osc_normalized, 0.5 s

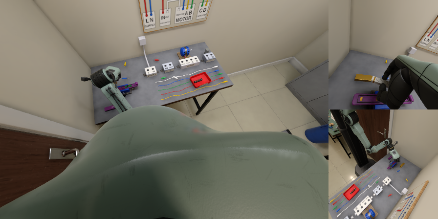R 631 192 903, 16 21 -96, 93 -35 8, 4, tips 22 38 129, 24 69 131, 8 53 81, -13 50 72. Base. Camera 86 -16 1512, 38 -11 -92, -27 -96 0

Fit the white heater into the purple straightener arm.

[-0.084, 0.097, -0.032, -0.035, 0.023, 0.452, 1.00, 0.000, 0.000, 0.000, 0.000, 0.000, 0.000, 0.000, 0.000, 0.000, 0.000, -0.008, 0.010, 0.000, 0.000, 0.000]
